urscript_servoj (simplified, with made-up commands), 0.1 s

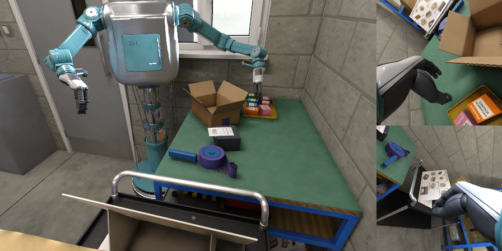R joints 45 36 -41 92 49 -53 -14, 584 -182 1092, 35 -3 -94, 66 71 22, 0, tips 15 41 124, 22 51 125, 5 50 125. L joints -38 48 45 91 78 -60 -53, 248 617 986, -4 17 -98, -95 29 9, 59, tips 15 -10 125, 21 -84 125, 4 -84 125. Torso joints 473. Base. Camera 1303 176 1409, -87 4 -49, 7 100 -3
right: servoj([0.7829, 0.6268, -0.7232, 1.6141, 0.8517, -0.9207, -0.2515])
right: rq_move(255)
right: set_thumb([0.015, 0.041, 0.124])
right: set_index([0.022, 0.051, 0.125])
right: set_middle([0.005, 0.050, 0.125])
left: servoj([-0.6687, 0.8341, 0.7875, 1.5852, 1.3667, -1.0450, -0.9303])
left: rq_move(99)
left: set_thumb([0.015, -0.010, 0.125])
left: set_index([0.021, -0.084, 0.125])
left: set_middle([0.004, -0.084, 0.125])
set_torso([0.473])
set_base([0.000, 0.000, 0.0000])

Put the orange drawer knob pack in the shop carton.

right: servoj([0.7833, 0.6263, -0.7235, 1.6142, 0.8503, -0.9214, -0.2506])
right: set_thumb([0.015, 0.043, 0.124])
right: set_index([0.021, 0.048, 0.124])
right: set_middle([0.005, 0.049, 0.125])
left: servoj([-0.6905, 0.7057, 0.8125, 1.5225, 1.4270, -0.9734, -1.1947])
left: rq_move(98)
left: set_middle([0.004, -0.084, 0.126])
